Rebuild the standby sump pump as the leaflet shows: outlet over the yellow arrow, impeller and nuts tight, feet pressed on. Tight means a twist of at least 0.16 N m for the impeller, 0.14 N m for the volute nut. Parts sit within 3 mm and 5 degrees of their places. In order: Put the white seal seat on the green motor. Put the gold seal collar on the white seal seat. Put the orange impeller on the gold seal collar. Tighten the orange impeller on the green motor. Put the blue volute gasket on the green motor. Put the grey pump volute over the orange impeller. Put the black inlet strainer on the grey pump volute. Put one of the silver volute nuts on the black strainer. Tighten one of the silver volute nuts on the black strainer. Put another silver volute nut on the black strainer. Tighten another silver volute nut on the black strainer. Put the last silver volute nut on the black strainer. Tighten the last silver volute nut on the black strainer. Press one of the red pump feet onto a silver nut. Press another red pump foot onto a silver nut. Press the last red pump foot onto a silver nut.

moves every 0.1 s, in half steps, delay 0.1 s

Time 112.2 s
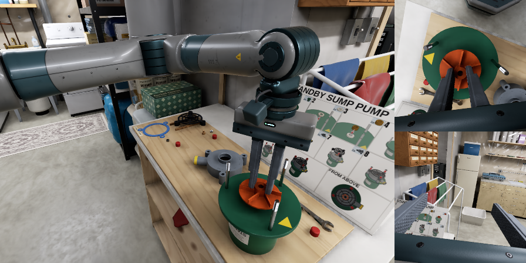C530 R562490259574507567567503426128e521543154 L533583328500600500427500568023e474526389

L497498503500646500500
L497498503500646500500
L498498501500646500500
L498498501500638500500
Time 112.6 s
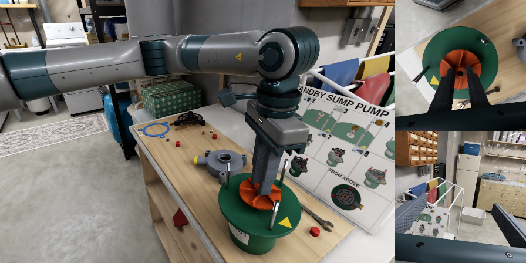C530 R562490259574507567567503426128e521543154 L533583328500600500501500600023e474526389

L498498501500598500500
L498498501500554500500
hold
hold
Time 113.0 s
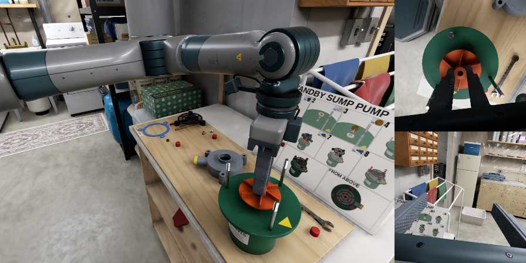C530 R562490259574507567567503426128e521543154 L533583328500600500552500586023e474526389

hold
hold
L498496501500472500513
L498496501500442500500
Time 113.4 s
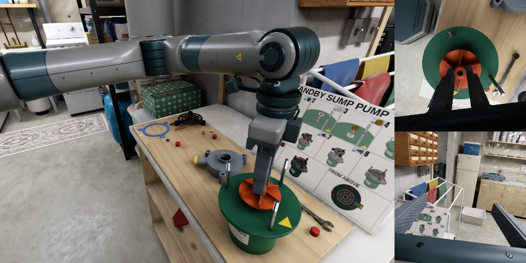C530 R562490259574507567567503426128e521543154 L533583328500600500550500586036e474526389

L498496501500404500500
L496498499500378500500
L496498499500362500500
L496498499500356500500
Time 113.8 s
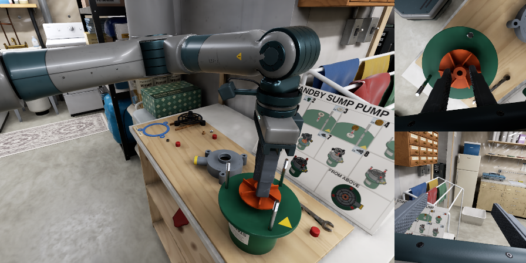C530 R562490259574507567567503426128e521543154 L533582328500600500491500600036e474526389

L498498501500354500500
L498498501500354500500
L498498501500354500500
L498498501500356500500
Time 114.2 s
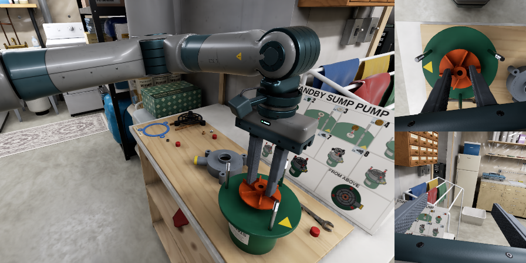C530 R562490259574507567567503426128e521543154 L534582328500600500420500561036e474525389

L496498501500356500500
L496498501500354500500e504504495
L496498501500354500500
L498498499500354500500
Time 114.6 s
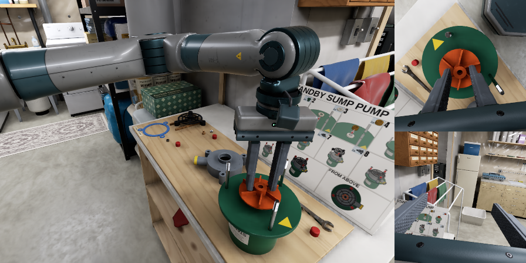C530 R562490260574507567567503426128e521543154 L533582329500600500402500482036e474525389

L498496499500354500500
L498498499500354500500
L496498501500354500500
L496498501500354500500
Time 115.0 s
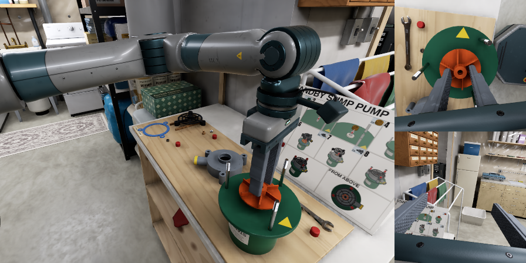C530 R562490259574507567567503426128e521543154 L534582328500600500447500415036e474525389

L498498501500354500500
L498498501500354500500
L498498499502356501500
L498498499502356501500
